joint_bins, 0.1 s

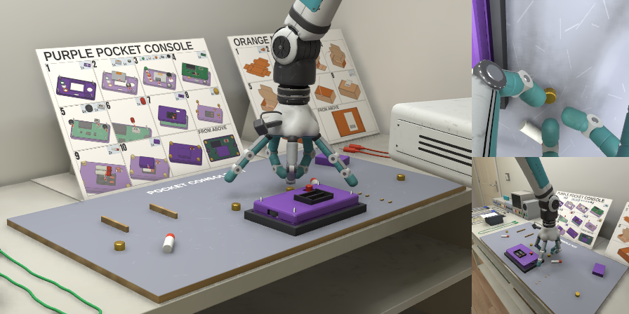R joints -17 37 112 0 31 47, 524 142 36, 0 0 -100, 86 -51 0, 24, tips 0 -21 131, 111 -36 130, 11 16 132, -12 16 131, -112 -36 130. Torso joints 709. Base. Camera -617 859 424, 86 -45 -25, -46 -89 2

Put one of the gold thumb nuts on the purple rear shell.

128 128 128 128 128 129 33 128 129 127 125 129 131 127 126 127 129 127 127 131 129 130 128 128 128 128
